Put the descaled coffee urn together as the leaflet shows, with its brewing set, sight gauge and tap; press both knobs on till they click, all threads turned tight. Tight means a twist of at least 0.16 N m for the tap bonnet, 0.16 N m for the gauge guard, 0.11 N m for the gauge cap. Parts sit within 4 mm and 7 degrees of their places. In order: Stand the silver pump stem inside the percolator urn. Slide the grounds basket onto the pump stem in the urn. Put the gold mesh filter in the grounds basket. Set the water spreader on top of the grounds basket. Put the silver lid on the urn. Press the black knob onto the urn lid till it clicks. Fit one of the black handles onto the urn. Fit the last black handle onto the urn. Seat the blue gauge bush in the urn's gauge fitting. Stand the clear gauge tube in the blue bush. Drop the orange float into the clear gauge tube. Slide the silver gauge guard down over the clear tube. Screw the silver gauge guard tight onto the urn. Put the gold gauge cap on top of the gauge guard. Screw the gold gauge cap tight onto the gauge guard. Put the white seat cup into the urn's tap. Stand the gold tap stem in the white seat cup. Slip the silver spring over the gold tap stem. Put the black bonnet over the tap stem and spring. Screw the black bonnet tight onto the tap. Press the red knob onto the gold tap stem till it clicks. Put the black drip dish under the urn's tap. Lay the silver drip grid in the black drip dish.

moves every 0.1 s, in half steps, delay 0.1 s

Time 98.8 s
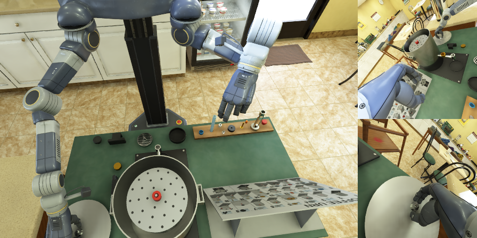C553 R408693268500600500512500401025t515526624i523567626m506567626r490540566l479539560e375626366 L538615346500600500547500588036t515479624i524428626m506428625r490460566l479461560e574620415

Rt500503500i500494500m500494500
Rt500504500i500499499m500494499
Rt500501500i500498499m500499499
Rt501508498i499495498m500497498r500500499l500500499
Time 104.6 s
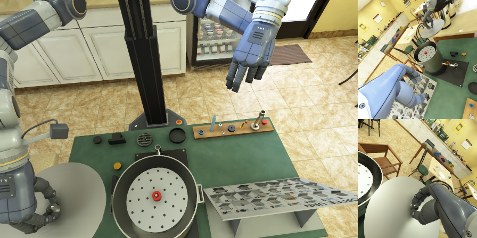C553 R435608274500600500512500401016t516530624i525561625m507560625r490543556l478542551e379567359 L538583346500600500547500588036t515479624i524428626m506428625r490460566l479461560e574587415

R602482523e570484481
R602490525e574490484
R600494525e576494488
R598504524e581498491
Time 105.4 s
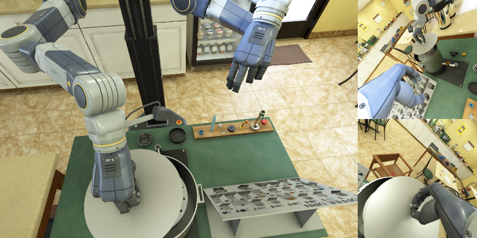C553 R478609283500600500512500401016t516530624i525561625m507560625r490543556l478542551e410565356 L539583345500600500547500588036t515479624i524428626m506428625r490460566l479461560e574587415

R541514512
R523512509
R512510505
R504508504
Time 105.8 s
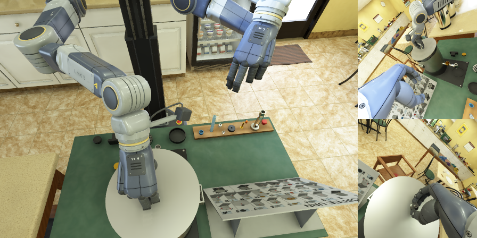C553 R485613284500600500512500401016t516530624i525561625m507560625r490543556l478542551e417566357 L539583346500600500547500588036t515479624i524428626m506428625r490460566l479461560e574587415

R500504504
hold
hold
hold
hold
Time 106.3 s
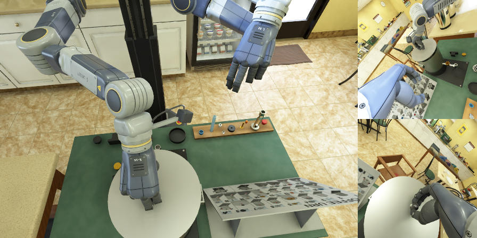C553 R485614284500600500512500401016t516530624i525561625m507560625r490543556l478542551e417566357 L539583346500600500547500588036t515479624i524428626m506428625r490460566l479461560e574587415

hold
R496496504
R494494503
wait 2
R498498504
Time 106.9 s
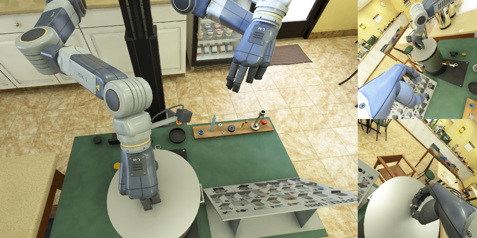C553 R485613284500600500512500401016t516530624i525561625m507560625r490543556l478542551e416566357 L539583346500600500547500588036t515479624i524428626m506428625r490460566l479461560e574587415

hold
R498506504t501520493m499493497
R500514504
R498516502
R498512502
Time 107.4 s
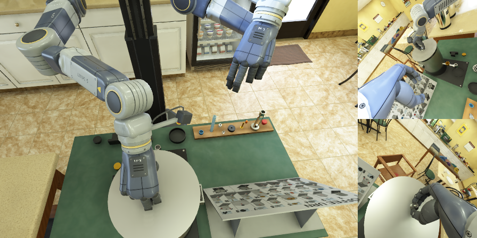C553 R485616284500600500512500401015t515530624i525561625m506560625r490543556l478542551e417568357 L539583346500600500547500588036t515479624i524428626m506428625r490460566l479461560e574587415

R498508504
R498506504
hold
hold
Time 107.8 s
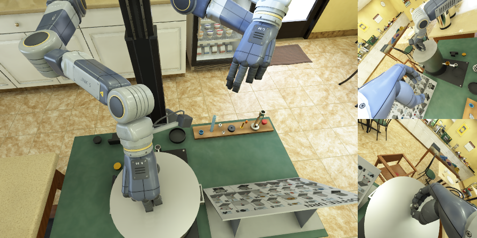C553 R485618284500600500512500401015t515530624i525561625m506560625r490543556l478542551e417569357 L539583346500600500547500588036t515479624i524428626m506428625r490460566l479461560e574587415

hold
R498502504
R498504504
R496502504
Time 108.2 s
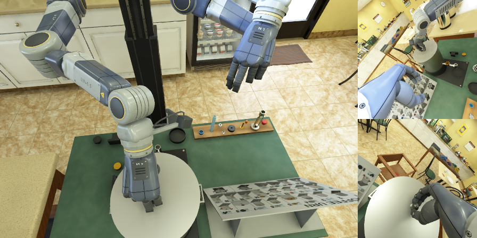C553 R485619284500600500512500401015t515530624i525561625m506560625r490543556l478542551e417569357 L539583346500600500547500588036t515479624i524428626m506428625r490460566l479461560e574587415

hold
hold
R498498504
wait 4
R498498504
hold
hold
R498500504t501510497i498494498m500496498
Rt500499500i500499500m500499500
Rt500499500i500501500m500501500
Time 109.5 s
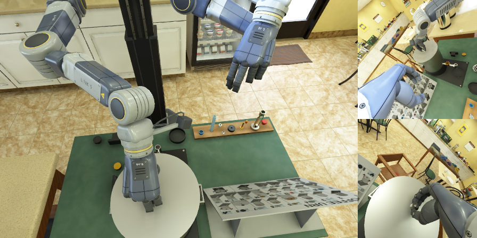C553 R485619284500600500512500401016t515530624i524561626m506561625r490543556l478542551e416570357 L539583346500600500547500588036t515479624i524428626m506428625r490460566l479461560e574587415

Rt500498500i500503500m500503500
Rt500497500i500504500m500504500
Rt500493500i500509500m500510500r500499502l500499501
Rt500491500i500510500r500496504l500499503
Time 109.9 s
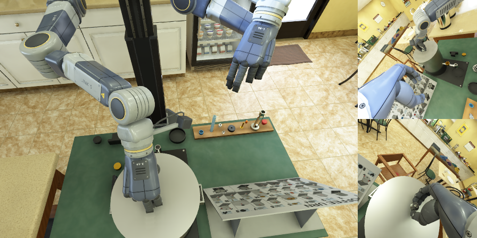C553 R485619284500600500512500401023t515527624i524565626m506564626r490543556l478542551e416570357 L539583346500600500547500588036t515479624i524428626m506428625r490460566l479461560e574587415

Rt500491500i499510500r500499505l500499503
Rt500495500i499506499r500499503l501499506
Rt500501500r500501504
Rt500503500i500499500m501501500l500500503
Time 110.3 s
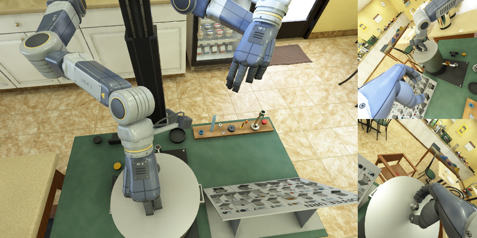C553 R485620284500600500512500401041t515518624i523576625m506572625r490541561l478540556e416570357 L539583346500600500547500588036t515479624i524428626m506428625r490460566l479461560e574587415

Rt500508499m500498499r500499504l500499502
Rt501514498i500494500m500494498r500499500l501500499
Rt502520495i499491498m500491497r500500497l501501497
Rt500496501i500498500m500503501r500500502l500500501
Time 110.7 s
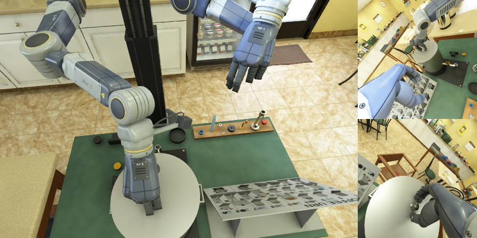C553 R485620284500600500512500401031t515526623i524574625m506569624r490540564l478539559e417570357 L539583346500600500547500588036t515479624i524428626m506428625r490460566l479461560e574587415

R498492502t499489502r500500502l500500502
R498478502t499486502m500507502l500499503
R498470504t500495501m500502501r500500501
R498470504t500500501
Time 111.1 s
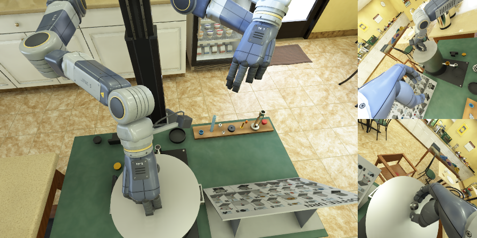C553 R485617284500600500512500401037t515520624i523571625m506572625r490540565l479539559e417568357 L539583346500600500547500588036t515479624i524428626m506428625r490460566l479461560e574587415

R498478504t500502500r500500501
hold
R498496502
hold
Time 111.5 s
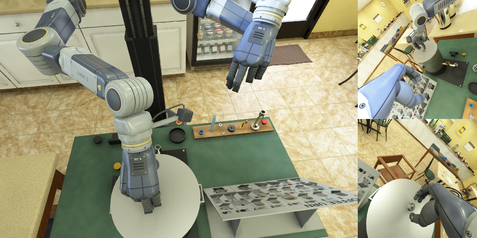C553 R485613284500600500512500401035t515521625i523571625m506572626r490540566l479539560e417567357 L539583346500600500547500588036t515479624i524428626m506428625r490460566l479461560e574587415

hold
R496498504
Ri500501500
Rt500496501i500506502m500496497
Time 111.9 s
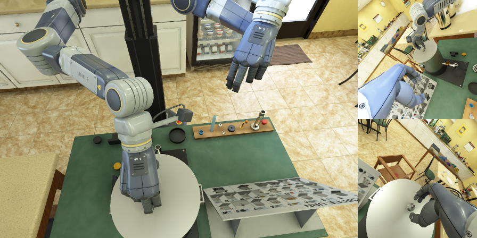C553 R485613284500600500512500401035t515522624i524572625m506572626r490540566l479539560e417567357 L539583346500600500547500588036t515479624i524428626m506428625r490460566l479461560e574587415

Rt500486502i498514502m499482486
Rt500478501i496524501m499473469
Rt500472497i495526497m500477461
Rt500480497i494518496m501490468
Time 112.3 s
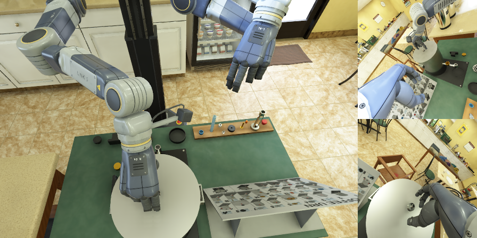C553 R485613284500600500512500401057t515500626i520598627m505545594r490540566l479539560e417567357 L539583346500600500547500588036t515479624i524428626m506428625r490460566l479461560e574587415

Rt500488497m501498483
Ri497505498m501499493
Rm500500496
Rm500501497
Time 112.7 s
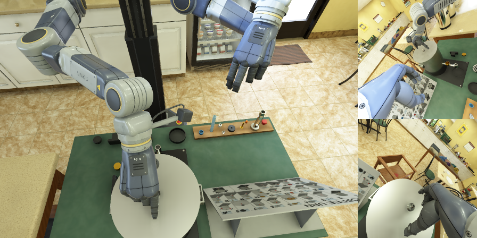C553 R485613284500600500512500401070t515488623i515603625m506543576r490540566l479539560e417567357 L539583346500600500547500588036t515479624i524428626m506428625r490460566l479461560e574587415

hold
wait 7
R498492504t500506502i500498501
R496486504t500517502i500489501
R489482511500496500500t500517501i500488501
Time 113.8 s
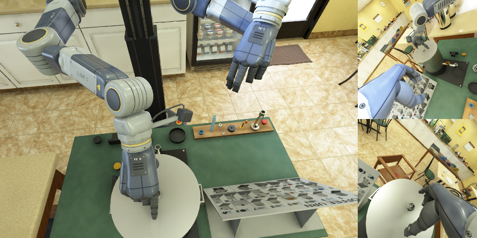C553 R485613284500600500512500401067t515491624i515602625m506544574r490540566l479539560e417566357 L539583346500600500547500588036t515479624i524428626m506428625r490460566l479461560e574587415

R478484520500492500500i500488500e464488494
R464486532500486500500t500510500i500490500
R453490543500482500500t500507500i500490500
R440500556500476500500i500499500
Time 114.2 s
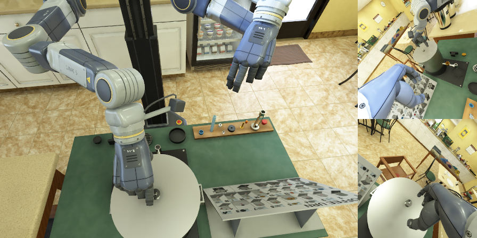C553 R481610288500600500518500402043t515507624i515587626m506544575r490540566l479539560e408565356 L539583346500600500547500588036t515479624i524428626m506428625r490460566l479461560e574587415

R431508565502470500500t500510499i500494499m500500498r500500499l500500499e389514508 Le500500496
R422514572502466500500t500501500i500498500m500500499r500499500l501500500e381516520
R420520576502464500500t501507499i501489499m500500498r500500499l500500499e382526532
R419524578502464500500t500497500i500500501m500500501r500500501l501500500e389530541
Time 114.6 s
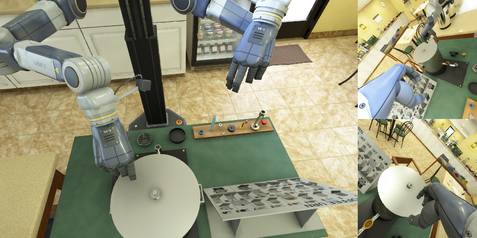C553 R467611301500600499538499408031t515516624i515580625m506544573r490540565l479539559e384567358 L539583346500600500547500588036t515479624i524428626m506428625r490460566l479461560e575587415

R419528578502464500500i500502500e396532549
R420534576502462500500e403538558
R424540574502462500500e413544565
R426548571502462500500e422544570
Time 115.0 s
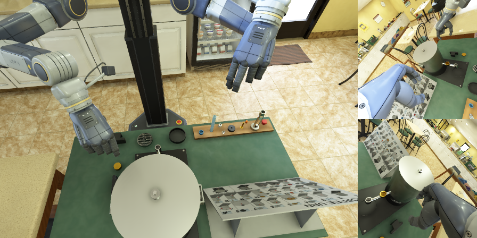C553 R450617318500600499562500422033t515514624i515580625m506544574r490540566l479539559e360574369 L539582346500600500547500588036t515479624i524428626m506428625r490460566l479461560e575587415

R431558567502462500500e432548575
R433566563502464500500e444550576
R435570560502464500500e454548578
R440574558500464500500e464546577
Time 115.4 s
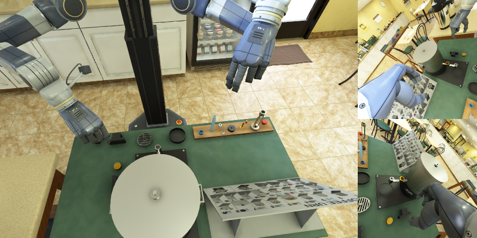C553 R434630332500600500581500442033t515514624i515580625m506544574r490540566l479539559e345585386 L538582346500600500547500588036t515479624i524428626m506428625r490460566l479461560e574587415

R442576558500464500500e472542575
R442576558502464500500e478540572
R440576556502464500500e485536567
R440578556500464500500e491532561
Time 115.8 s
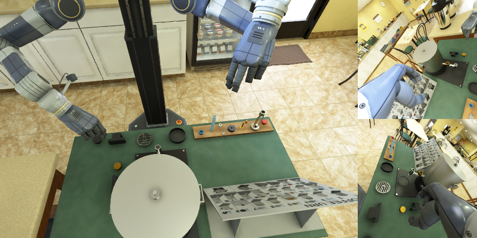C553 R420649346500600500595500469033t515514624i515580625m506544574r490540566l479539559e337596407 L538583346500600500547500588036t515479624i524428626m506428625r490460566l479461560e575587415

R442578556500464502500
R444578554500464502500
R449576549500466500500
R455572542500472500500
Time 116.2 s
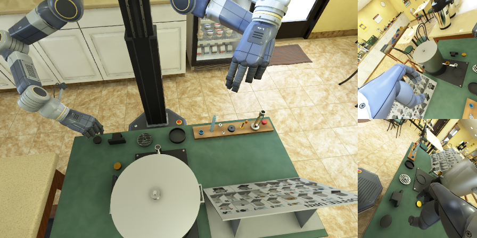C553 R408664357500600500600500492033t515514624i515580625m506544574r490540566l479539559e337601417 L538582346500600500547500588036t515479624i524428626m506428625r490460566l479461560e574587415

R464568534500478502500e506514515
R475560526500484502500e508512505
R484550516500490500500e508514501
R491536509
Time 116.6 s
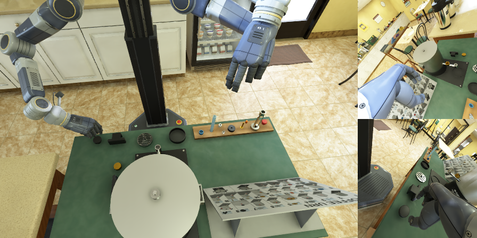C553 R400680365500600500599500510033t515514624i515580625m506544574r490540566l479539559e338606422 L538582346500600500547500588036t515479624i524428626m506428625r490460566l479461560e574587415

R498526504
R500516502
R500508500
hold
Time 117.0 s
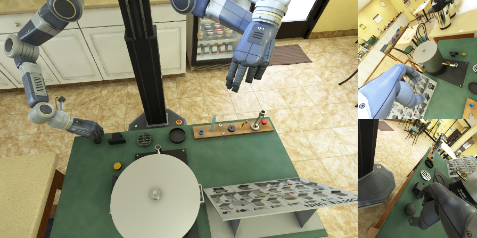C553 R400686365500600500599500511033t515514624i515580625m506544574r490540566l479539559e340608422 L538582346500600500547500588036t515479624i524428626m506428625r490460566l479461560e574587415

hold
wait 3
R500498500
hold
hold
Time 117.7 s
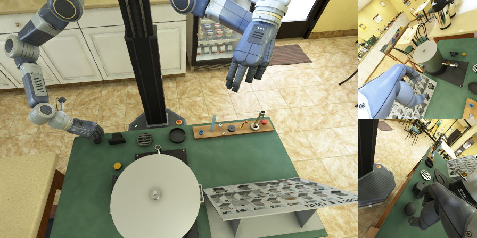C553 R400686365500600500599500511033t515514624i515580625m506544574r490540566l479539559e340608421 L538582346500600500547500588036t515479624i524428626m506428625r490460566l479461560e574587415

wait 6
R500510502500498500500
R500520502
R500526500
R500526500
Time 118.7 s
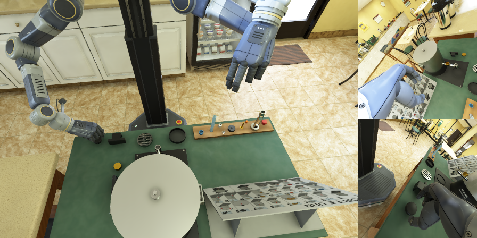C553 R400689365500600500599500512033t515514624i515580625m506544574r490540566l479539559e341610421 L538582346500600500547500588036t515479624i524428626m506428625r490460566l479461560e574587415

R500522502
R500518502
hold
R500502502
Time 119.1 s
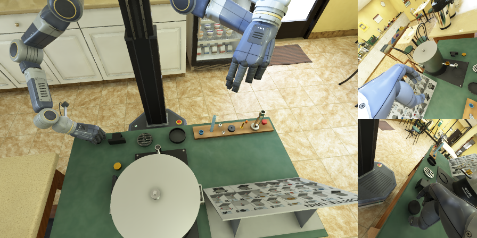C553 R400693365500600500599500512033t515514624i515580625m506544574r490540566l479539559e342612420 L538582346500600500547500588036t515479624i524428626m506428625r490460566l479461560e574587415

Rt500505500i500496500
Ri500495500
Rt500505500i500495500
Rt500504500i500495500
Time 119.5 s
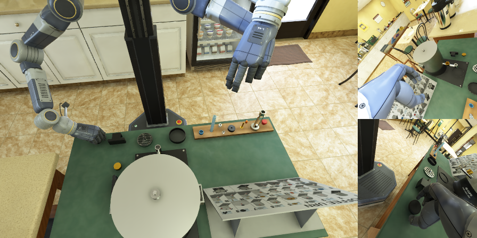C553 R400694365500600500599500512029t515517624i515577625m506544574r490540566l479539559e342612420 L538582346500600500547500588036t515479624i524428626m506428625r490460566l479461560e574587415

Rt500503500i500495500
Rt500503500i500495500
Rt500503500i500495500
Rt500501500i500499500
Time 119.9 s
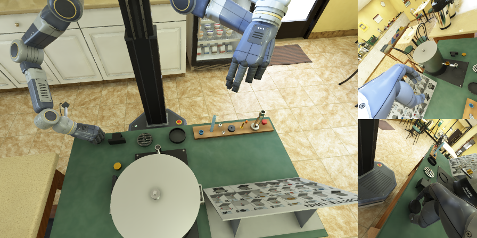C553 R400693365500600500599500512022t515520624i515571626m506544574r490540566l479539559e342612420 L538582346500600500547500588036t515479624i524428626m506428625r490460566l479461560e574587415

Rt501509499i501491498m500500499r500500498l500500499
Rt501517496i502483495m500500497r500500497l500500497
Rt502523494i503478493r500500497
Rm500500497r500500497l501500497
Rt502523494i502478494m500500497r500500497
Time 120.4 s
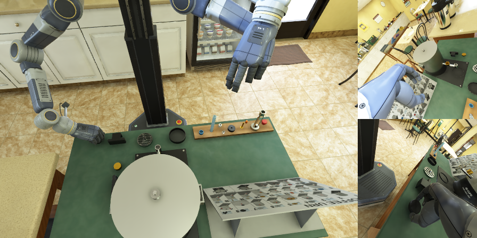C553 R400693365500600500599500512020t515522624i516570625m506544572r490540563l479539557e342612420 L538582346500600500547500588036t515479624i524428626m506428625r490460566l479461560e574587415

Rm500500497r500500497l500500498
Rm500500497r500500497l500500498
hold
R498494502m500500497r500501497l500501498
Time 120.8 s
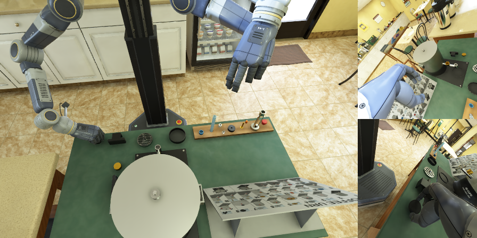C553 R400693365500600500599500512020t515522624i514570625m506544568r491540560l479539554e342612420 L538582346500600500547500588036t515479624i524428626m506428625r490460566l479461560e574587415

R500486502
R500474500m500500497l500501498
R502464498i504478493r499501499l500501499
R504450496500502500500e485476494
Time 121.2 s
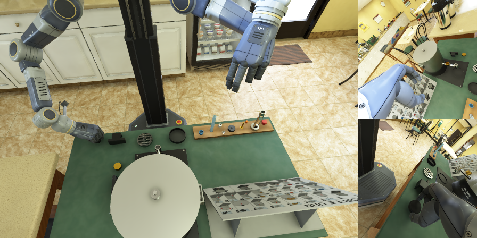C553 R400691365500600500599500512020t515522624i514570625m506544565r491541557l479540552e342611421 L538582346500600500547500588036t515479624i524428626m506428625r490460566l479461560e574587415

R509438493500504500500m500501499r499501499l500501499e483470490
R518430486500506500500e485472486
R526426479500510500500e490474479
R535422470500514500500r500502499e493476469
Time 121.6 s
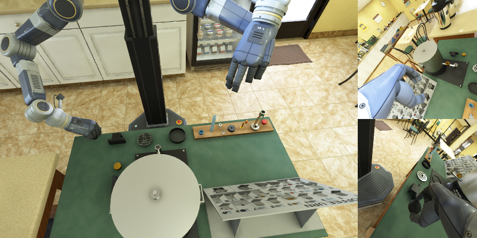C553 R403676362500600500600500508020t515522624i515569625m506545563r490542556l478541551e338603418 L538582346500600500547500588036t515479624i524428626m506428625r490460566l479461560e574587415

R542420462500518500500e496476459
R549420457500520500500e501476450
R553422451500522500500e506474442
R558422450500522498500e511470435
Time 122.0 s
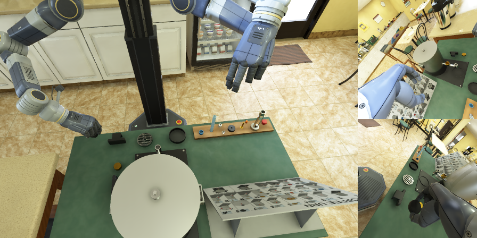C553 R412658353499600500600501495020t515522624i515569625m506545563r490543556l478541551e338598408 L538582346500600500547500588036t515479624i524428626m506428625r490460566l479461560e574587415

R558422448500524498500e513466433
R558422450498524500500e517462431
R558422450498524500500e524458430
R558422448500524500500e529458431
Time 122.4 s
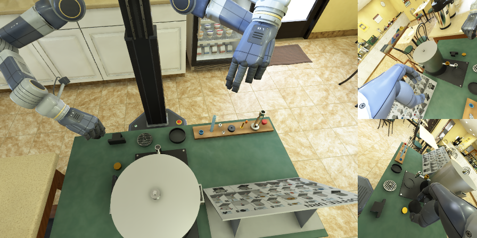C553 R425641341499600500597501477020t515522624i515569625m506545563r490543556l478541551e341589392 L538583346500600500547500588036t515479624i524428626m506428625r490460566l479461560e575587415

R558424446500524500500e538454430
R560428444498524500500e541448432
R562434442498524498500
R567440441500524498500
